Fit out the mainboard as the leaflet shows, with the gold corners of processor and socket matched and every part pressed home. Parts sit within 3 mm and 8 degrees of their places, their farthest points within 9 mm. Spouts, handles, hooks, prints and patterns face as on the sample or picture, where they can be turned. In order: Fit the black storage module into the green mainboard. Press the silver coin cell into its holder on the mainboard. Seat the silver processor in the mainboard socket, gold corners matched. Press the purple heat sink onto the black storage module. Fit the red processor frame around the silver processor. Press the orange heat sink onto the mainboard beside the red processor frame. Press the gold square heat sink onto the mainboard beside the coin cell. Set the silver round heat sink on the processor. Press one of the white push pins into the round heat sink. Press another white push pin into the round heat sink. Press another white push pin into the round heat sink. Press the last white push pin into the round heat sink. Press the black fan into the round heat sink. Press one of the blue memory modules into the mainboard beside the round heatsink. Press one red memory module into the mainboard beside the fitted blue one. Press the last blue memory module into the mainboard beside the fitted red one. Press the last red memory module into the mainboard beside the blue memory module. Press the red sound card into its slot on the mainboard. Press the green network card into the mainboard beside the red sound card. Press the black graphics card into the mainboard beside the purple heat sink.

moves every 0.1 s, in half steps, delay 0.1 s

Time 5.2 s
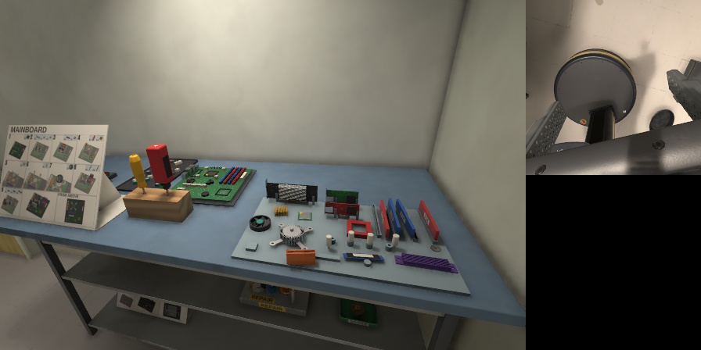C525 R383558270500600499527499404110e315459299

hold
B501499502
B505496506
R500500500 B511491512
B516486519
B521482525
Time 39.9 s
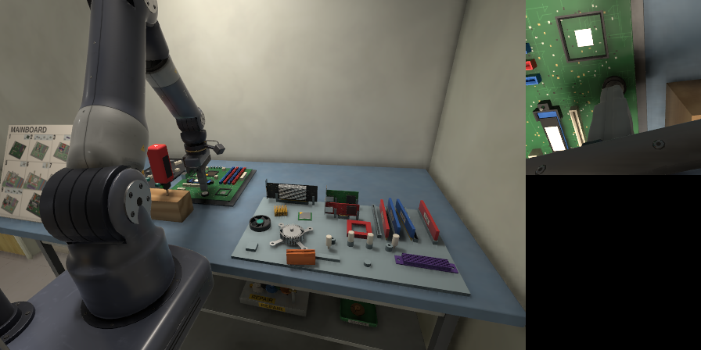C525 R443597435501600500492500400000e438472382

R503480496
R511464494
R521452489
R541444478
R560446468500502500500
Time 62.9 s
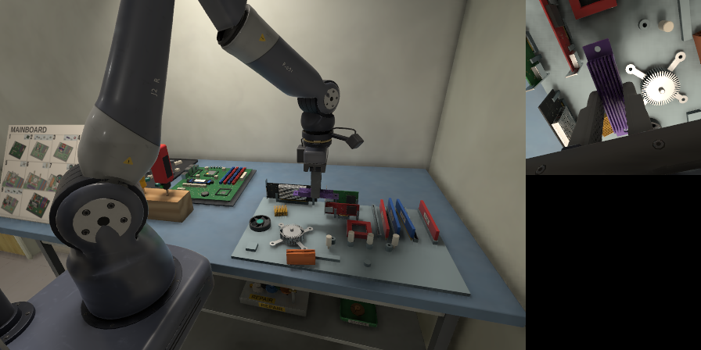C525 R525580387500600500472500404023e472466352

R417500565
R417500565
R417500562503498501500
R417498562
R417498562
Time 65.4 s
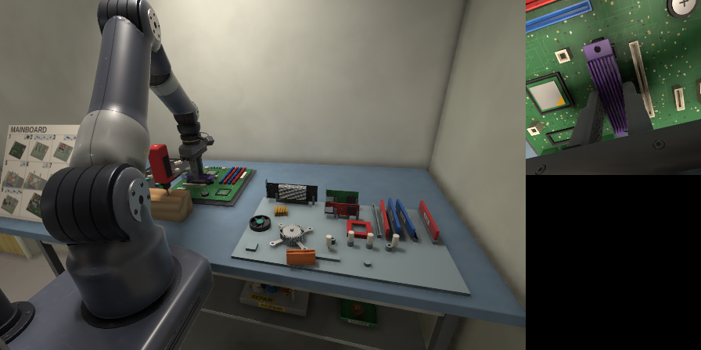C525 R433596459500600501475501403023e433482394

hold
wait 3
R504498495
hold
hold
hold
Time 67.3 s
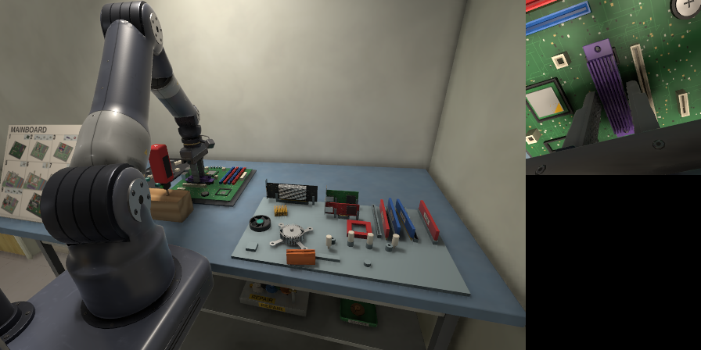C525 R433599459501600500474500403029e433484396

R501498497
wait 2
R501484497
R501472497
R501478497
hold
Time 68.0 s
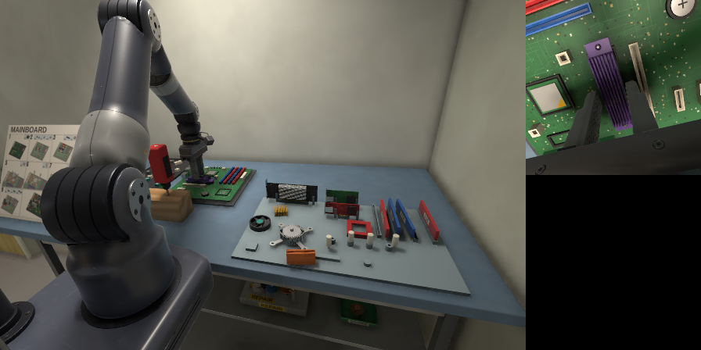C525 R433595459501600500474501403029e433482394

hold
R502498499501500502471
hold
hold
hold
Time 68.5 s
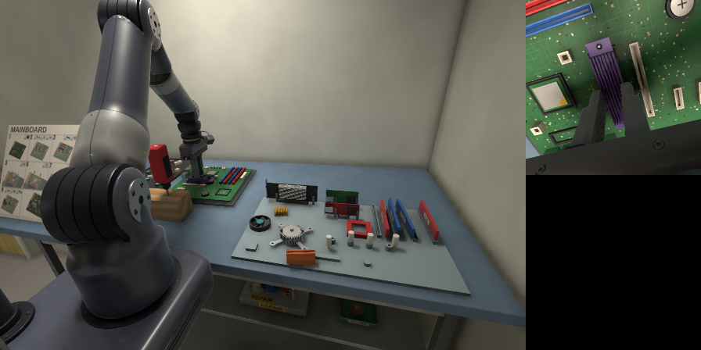C525 R434595459500600501474501403010e433482394

hold
hold
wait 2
R499500498
R499506498
R500512500
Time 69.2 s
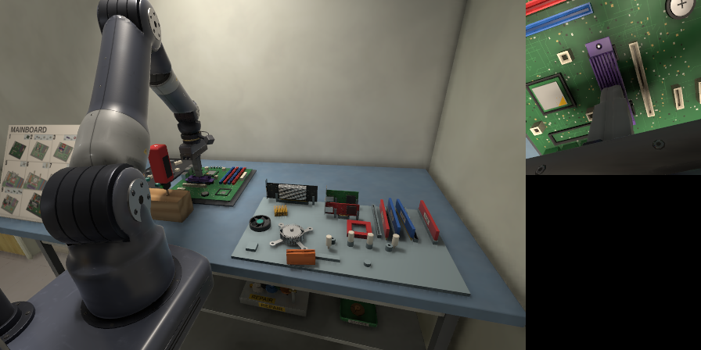C525 R433595459500600501474501403000e433482394

R502518499502500499500
R502524499
R502532499
R502538499
hold
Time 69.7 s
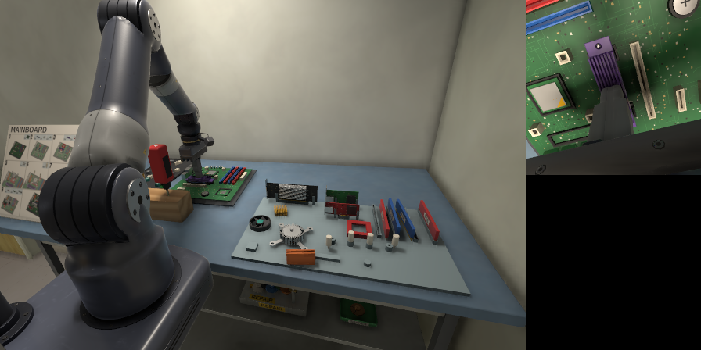C525 R433596459501600502474502403000e433483395

R502534499
R502520499
R502506499
R502504499
hold
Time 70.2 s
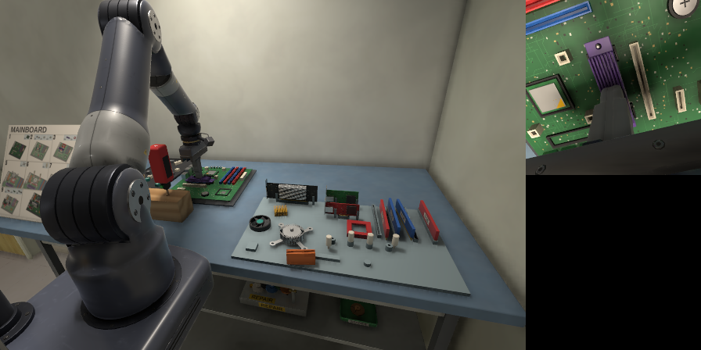C525 R433596459501600501474501403000e433482394

hold
R502490499
R502478499
R502478499
hold
hold
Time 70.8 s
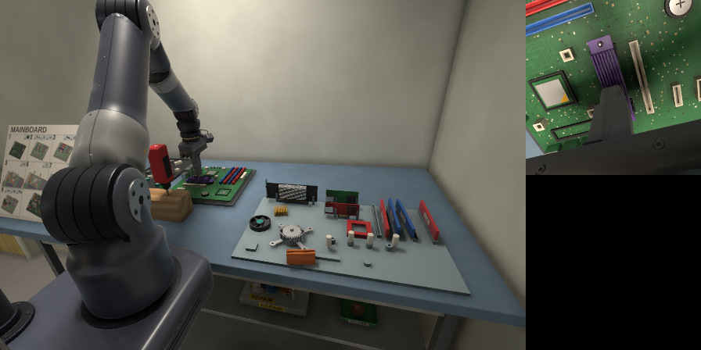C525 R433593459501600501474501403000e433481393

hold
R501490497500500500540
R504480495500500500540
R514464488500500500540
R527454479500500500540
R549452465500500500540
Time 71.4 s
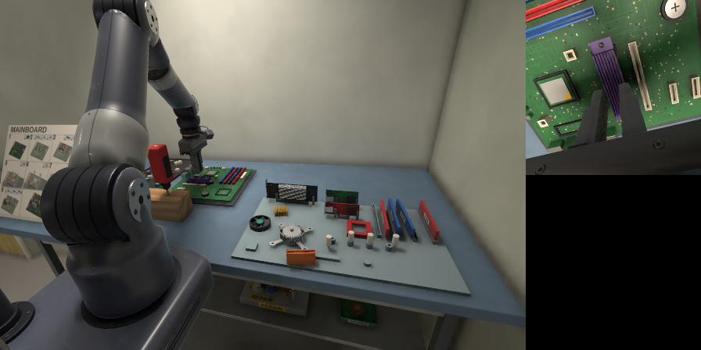C525 R435589458501600501474501403020e434479391

R570460452500500500532
R583472443
R587482438
R587490438498500501500
R587496438
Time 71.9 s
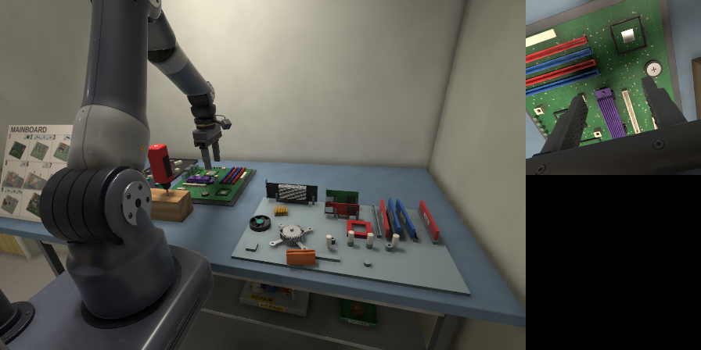C525 R456580444501600501474501403061e444469377

R589498437
R589498437500502500500
R592500438
R590500439
R589500437
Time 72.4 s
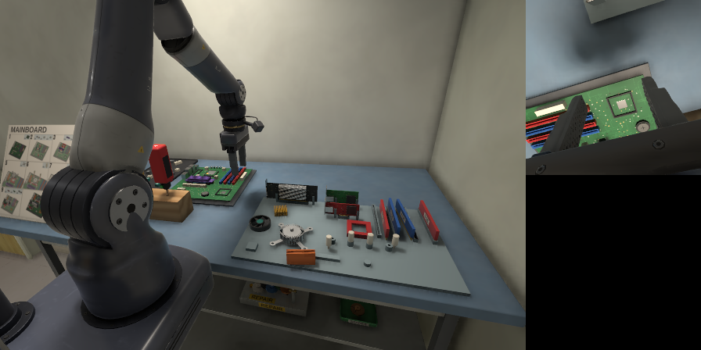C525 R478580429500600501473501404061e452466369

R587498438
R588500440
R588500440
R590500439
R589500437499502498500
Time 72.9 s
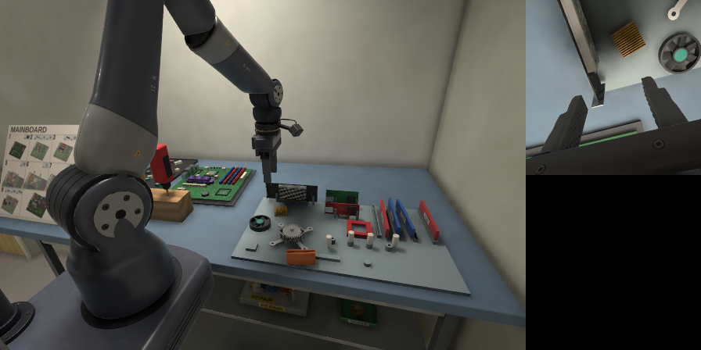C525 R504580410500600501473501404061e463466361

R588500440
R588500440
R588500440500500500500
R589502437
R588504440
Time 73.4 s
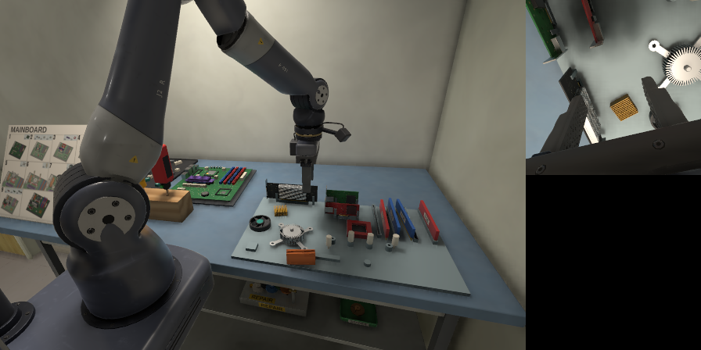C525 R529580393500600501472500404061e475469356

R586510441
R583520443
R578530447499502498500
R558538460
R536542474
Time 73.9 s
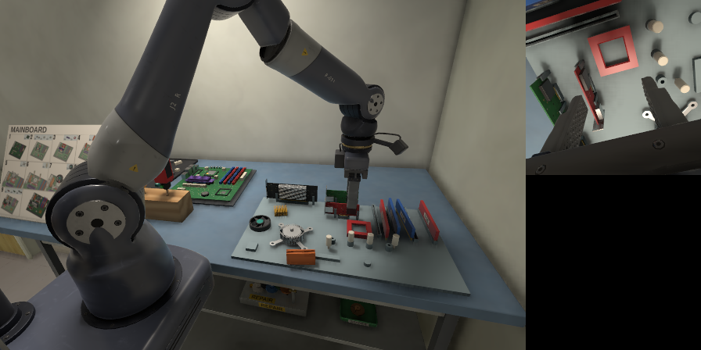C525 R551585378500600500472500404061e490477352

R516534487
R503522496
R498512501
hold
hold
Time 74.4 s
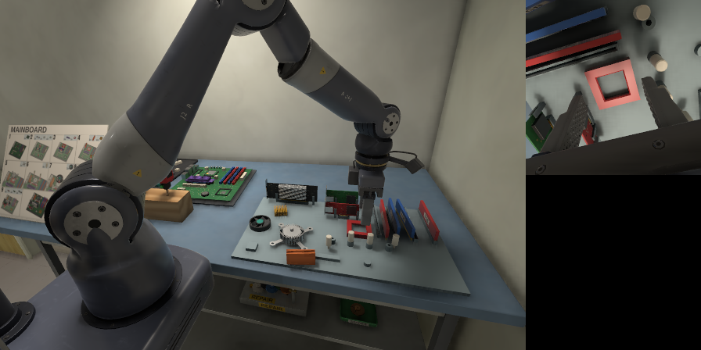C525 R555592376500600500472500404061e493480352

hold
hold
hold
R496500500
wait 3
R501504502
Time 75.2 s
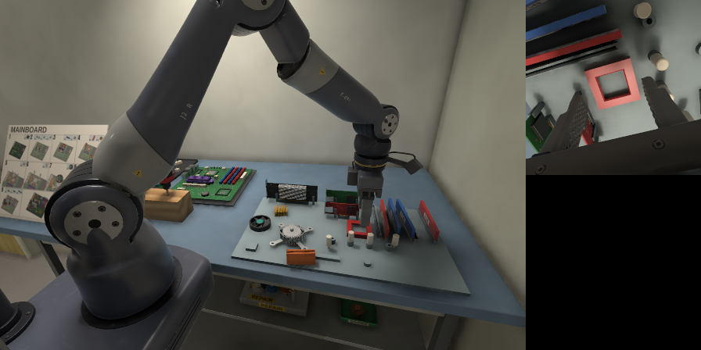C525 R554593376500600500472500404061e493480352

R501512502
R501524502
R500534500
R500538500
R498536501
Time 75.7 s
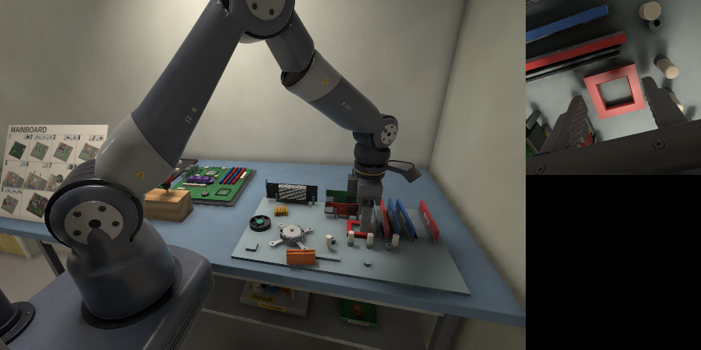C525 R555599376500600500472500404061e495483353

R498526501
R499514498
R499506498
hold
hold
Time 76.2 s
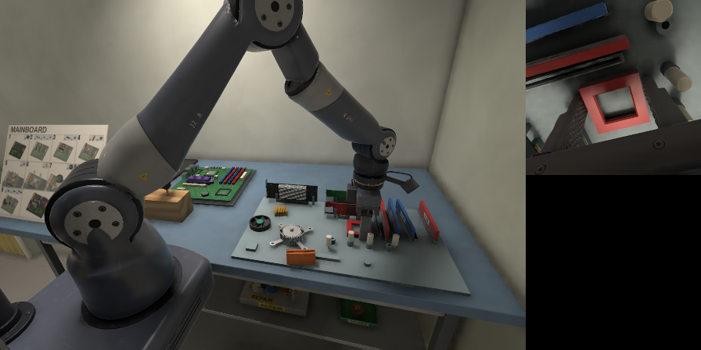C525 R555604376500600500472500404061e498486354

hold
R499498498500500500460
R499496498500500500460
R497496499500500500460
R497498499502500499490
R497500499502500499490
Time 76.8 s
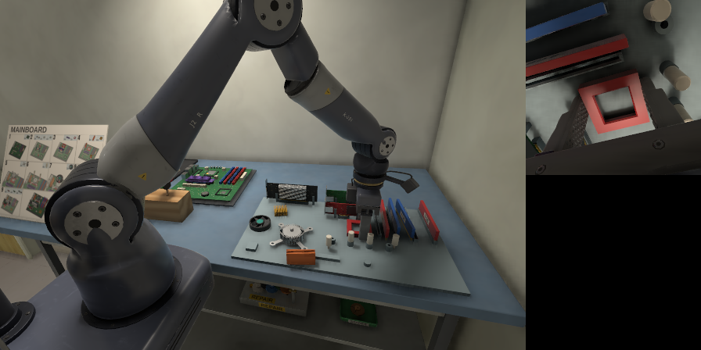C525 R555604376500600500472501404057e498486354

R499498498500500500490
R500498500
hold
hold
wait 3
R499488498
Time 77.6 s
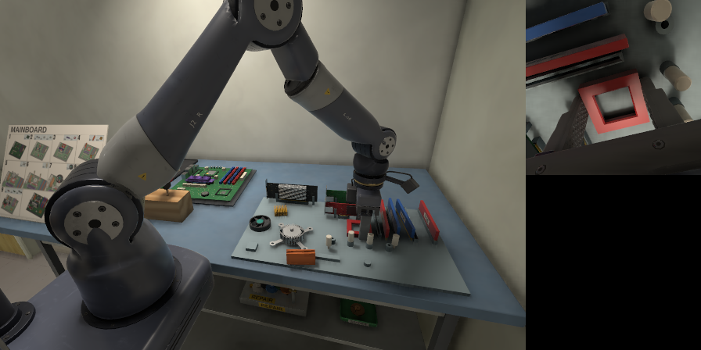C525 R555604376500600500472500404057e498486354

R499476498
R497458499
R496442502
R488424511
R474418523
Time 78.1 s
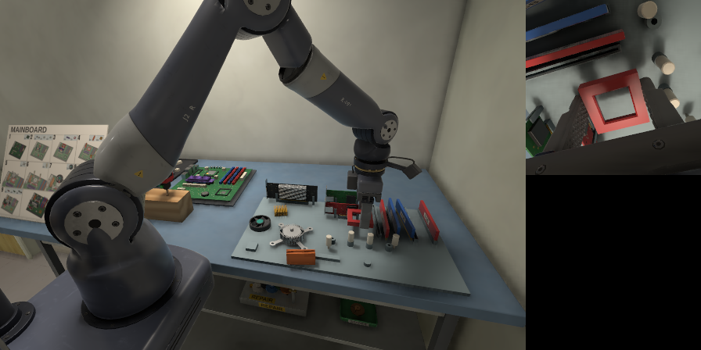C525 R554591377500600501472501404057e492479352

R448436543
R428460561
R418478571
R416488572500498500500
R416494572
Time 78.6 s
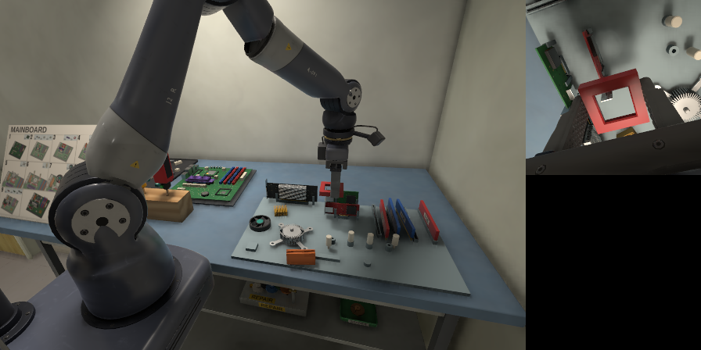C525 R536581393501600500472500404057e478471357

R416496572
R417498574
R417498574
R416498572501498502500
R418498571
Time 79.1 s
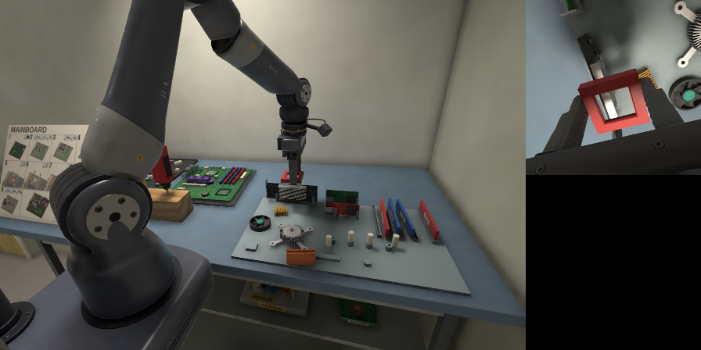C525 R513580414501600500473500404057e467469365

R418500571
R416500572
R417498574
R419498573
R418500571
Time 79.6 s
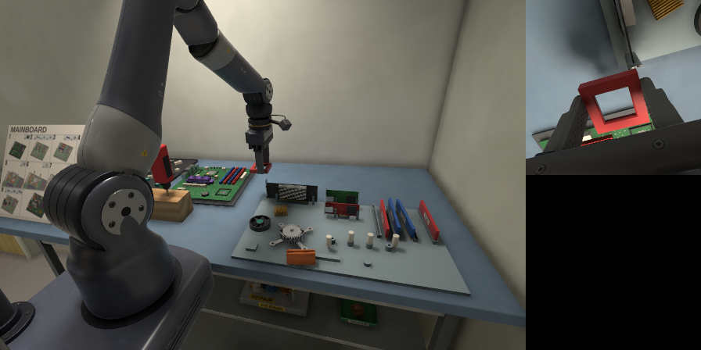C525 R490580434500600500473500404057e458470374

R418498571500498500500
R417498574
R418500571501498502500
R419500573
R420502572
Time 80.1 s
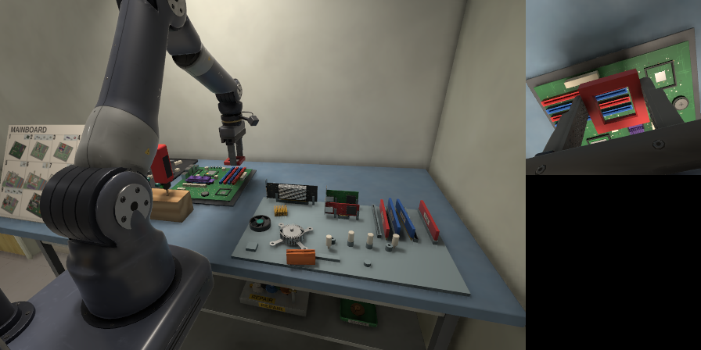C525 R467580455500600500475500403057e449476386

R419508570
R419516570
R424530565
R433544558
R455554540
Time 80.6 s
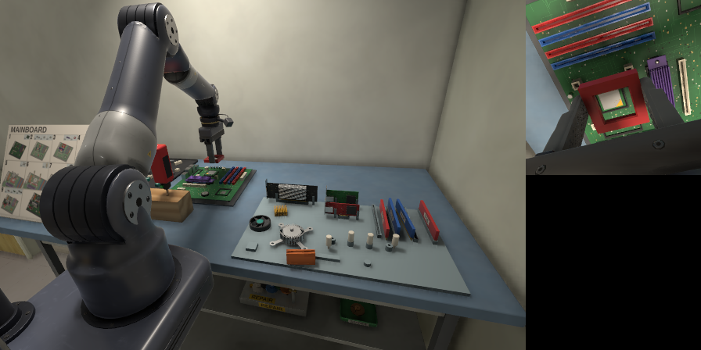C525 R448586472500600500475500403057e441485396

R474556523
R490540507
R498522501
R501510497
R501504497500498500500
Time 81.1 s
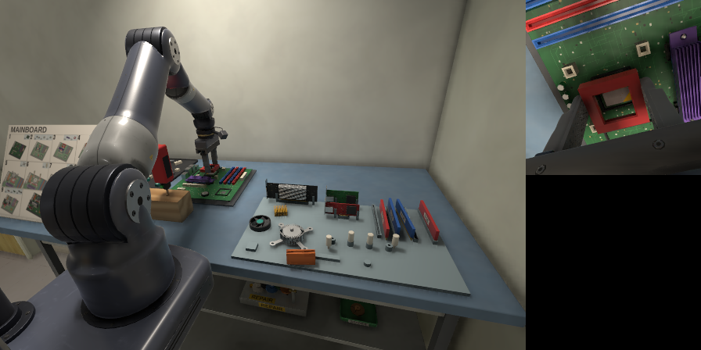C525 R442597477500600501475500403057e438494404

hold
hold
R504498498
hold
hold
hold
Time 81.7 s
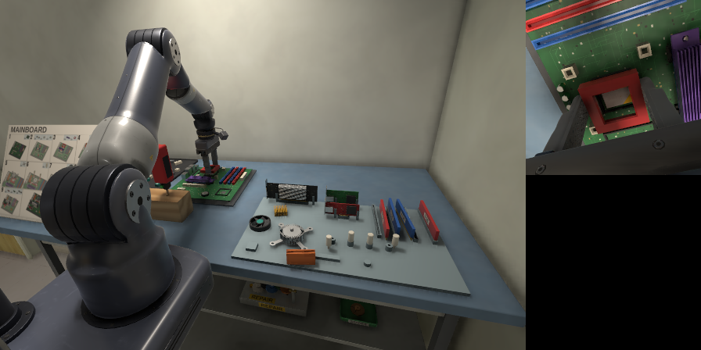C525 R442597477500600500475500403057e438494404

hold
R503498496
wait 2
R501498497
hold
R501502497
R502508495
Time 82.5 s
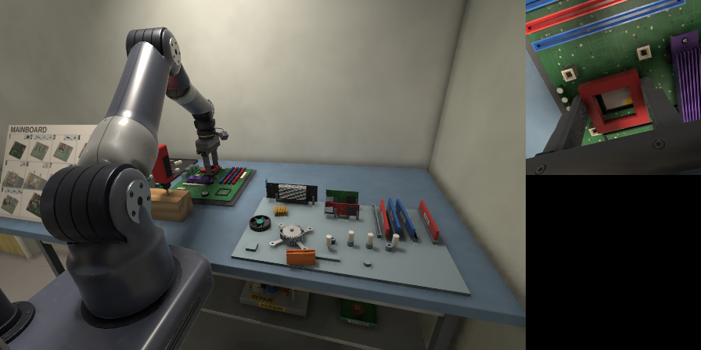C525 R443598477500600500475500403057e438494404

R502512495
R503512496
R501514497502502499500
R501514497
R501514497
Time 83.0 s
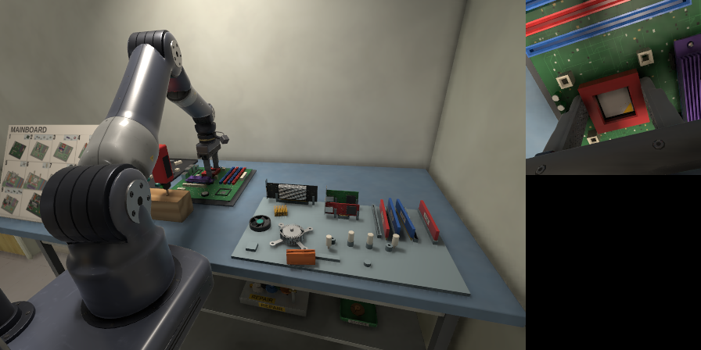C525 R443601476500600501475501403057e438495405

R501520497
R501522497
R501528497
R501534497
R501538497
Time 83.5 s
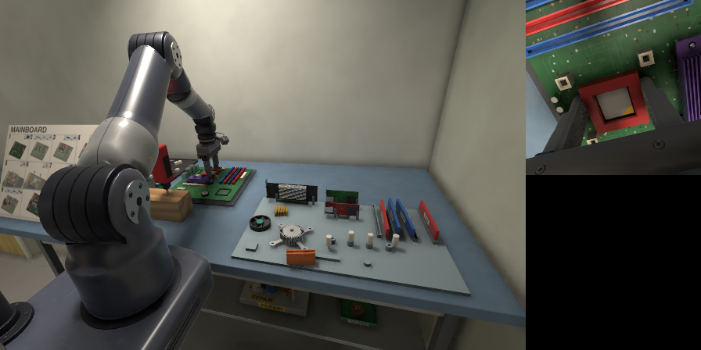C525 R443601476500600501475501403057e438496406

R501542497
hold
hold
R501522497
R501504497
R501500497
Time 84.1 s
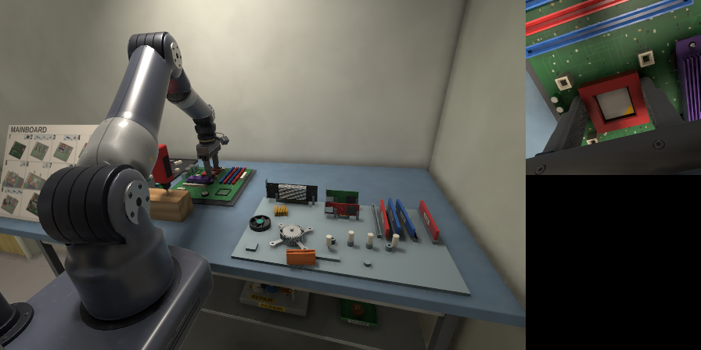C525 R443602476500600501475501403057e438496405

hold
hold
R501500497500500500510
R501500497500500500506
hold
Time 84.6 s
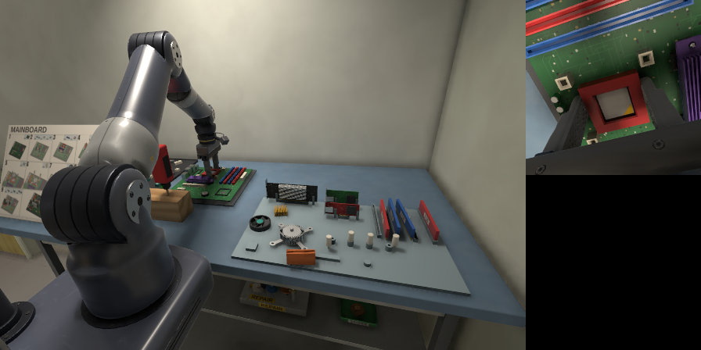C525 R443602476500600501475501403066e438496405

hold
hold
hold
R499490498500500500511
R501478497
R503458494
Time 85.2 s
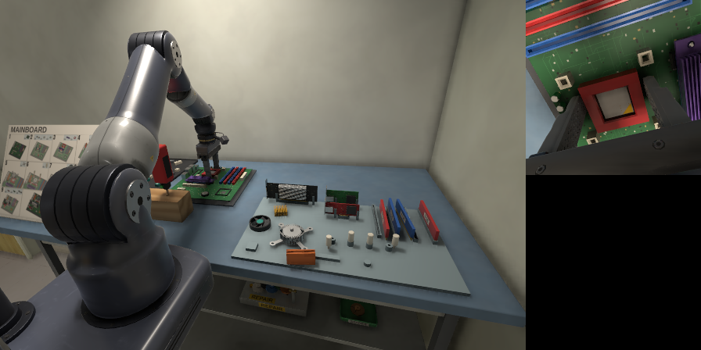C525 R443600476500600501475501403069e438496405

R507442487500504500500
R519434467500508500500
R532432445500514500500
R543444423500522500500
R549462413500528500500
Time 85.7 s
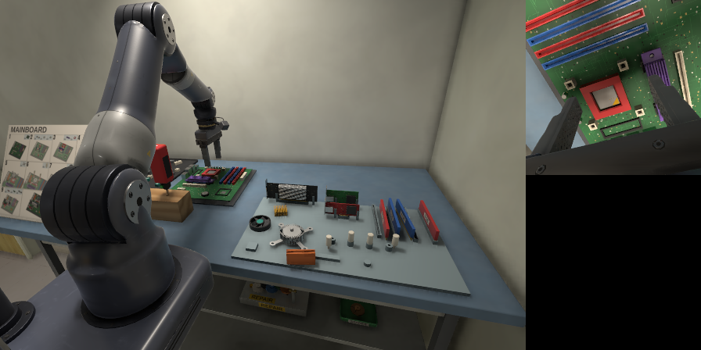C525 R449584465501600501464501407074e441481392

R552478407500532500500
R553486404500534500500
R553494404500534500500
R555498403498532501500
R555500403498532501500
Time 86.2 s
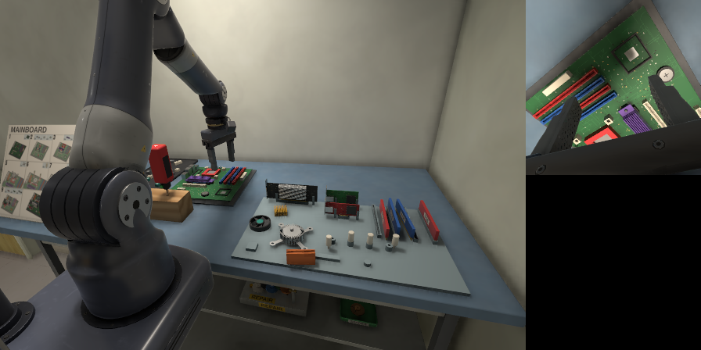C525 R462580442500600502440501420074e445470378

R553498404499534498500
R553498404499534498500
R554500406500532500500
R554500406498532501500
R553500404497534499500
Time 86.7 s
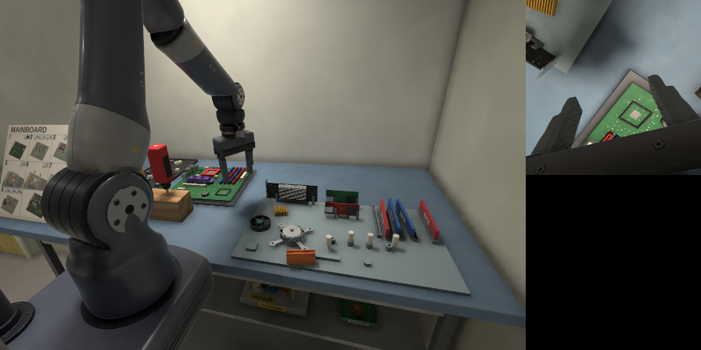C525 R478580414500600501416501445074e450462360

R554500406499534498500
R552500407500532500500
R554498406500532500500
R554498406497532499500
R552500407497534499500
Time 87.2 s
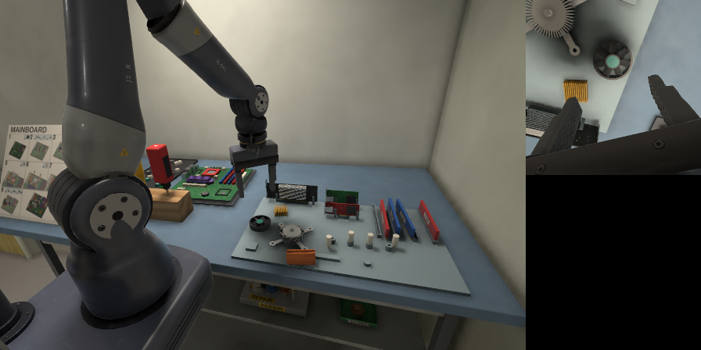C525 R493580388500600501403500474074e453459348

R553502408499534498500
R555506407500532500500
R555510407498530501500
R552520411497526499500
R548530420499520498500
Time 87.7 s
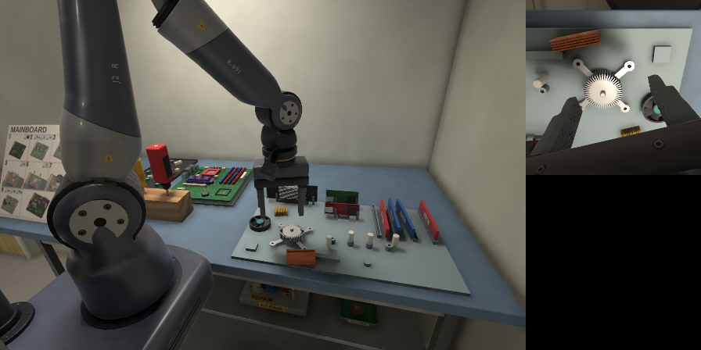C525 R507583362500600501400500503074e458459340

R538540439499512498500
R526544459497506499500
R514536479
R504522495
R500512500
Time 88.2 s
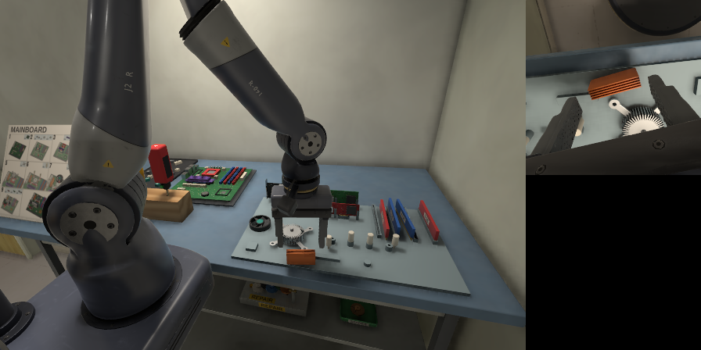C525 R513593352500600500400500510074e469462340

hold
hold
R500500500
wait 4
R499500503
hold
hold
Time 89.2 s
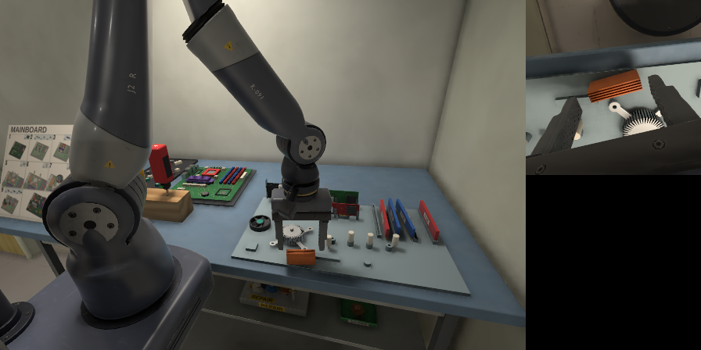C525 R513593352500600500400500510074e470463340

hold
R499506503
R500514504
R499522503
R500528500
R500524500
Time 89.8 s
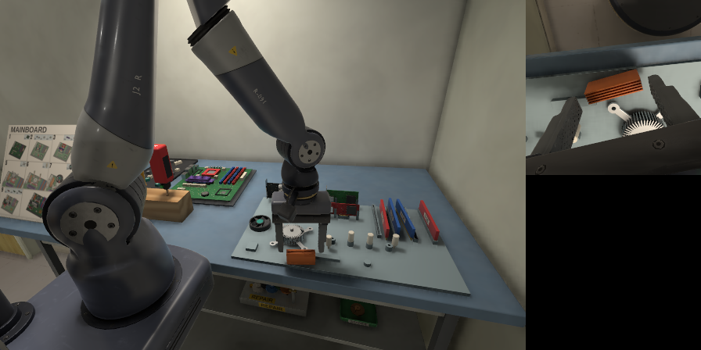C525 R513597353501600500400501510074e474465342

R500516500
R500508500
hold
hold
hold
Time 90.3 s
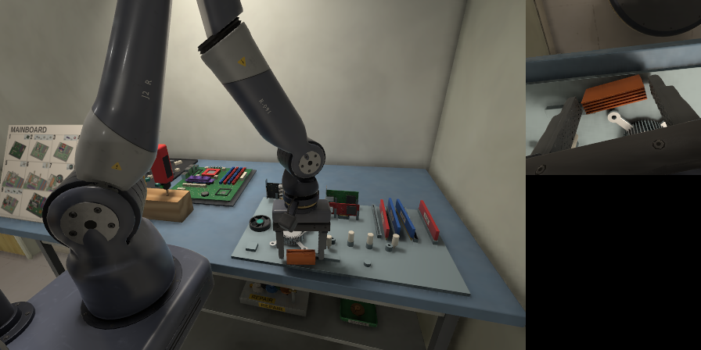C525 R513600353500600500400500510074e476466342

R497498499500502500460
R497498499501502502460
R499498498501500502460
R499500498500498500490
R500500500499500498490
R500500500500500500490
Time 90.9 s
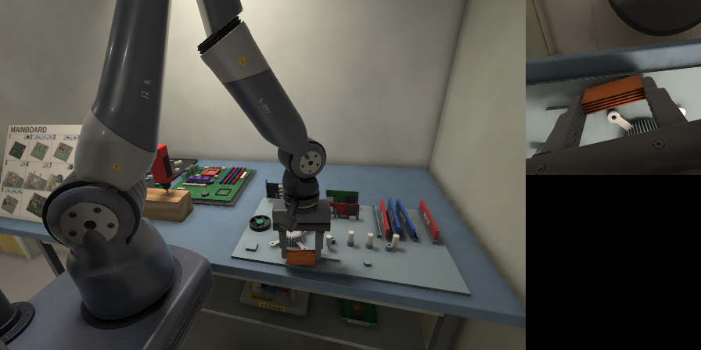C525 R513600353500600500400500510060e476466342

hold
hold
hold
hold
R498490501
R498480501
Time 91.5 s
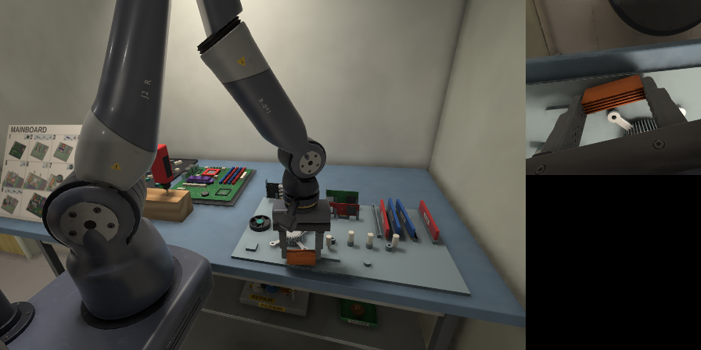C525 R513599353500600500400500510060e475466342

R493464508
R486452521500496500500
R470450541500492500500
R456456562500486500500
R447468576500480500500
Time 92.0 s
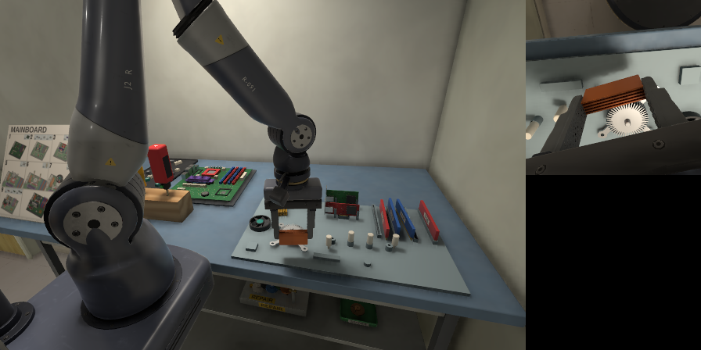C525 R507588362500600500400500504060e462460342

R442478583500474500500
R439488586503470501500
R440494584503470501500
R439498586501468502500
R440500588501468502500
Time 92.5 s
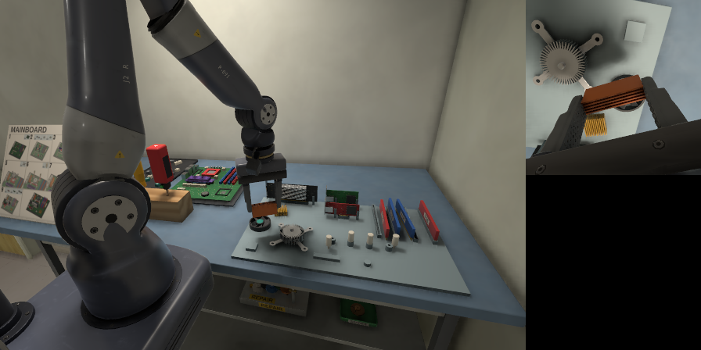C525 R491585385501600500403501477060e453459349

R439500586501470502500
R441500585501470502500
R440500588501468502500
R440502588503468501500
R441500585502470499500
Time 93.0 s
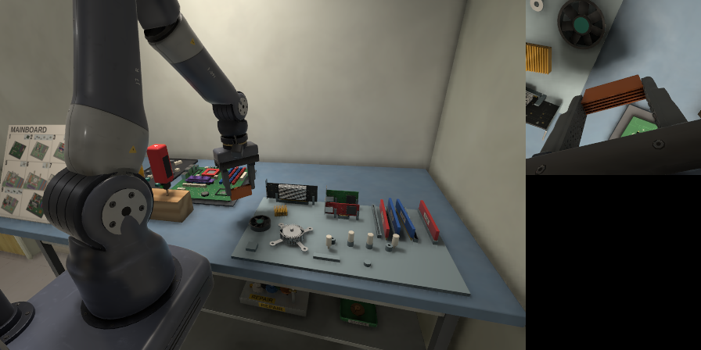C525 R474585409500600500414500450060e449461360

R440500588500470500500
R440500588501468502500
R441500585501468502500
R441500585501468502500
R442500587501470502500
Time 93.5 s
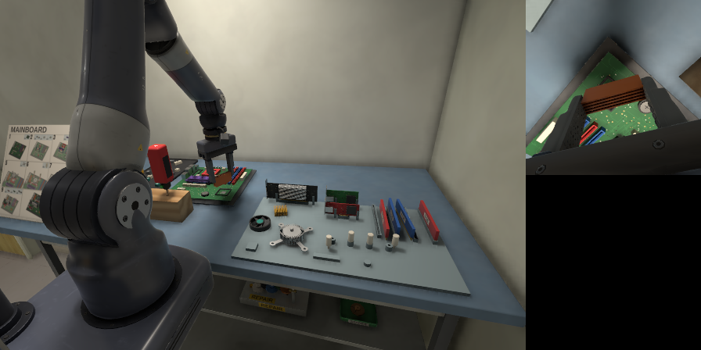C525 R459585431501600500430500429060e445465371

R441500585503470501500
R439500586502468499500
R441500585500470500500
R441500585501470502500
R441502585501470502500
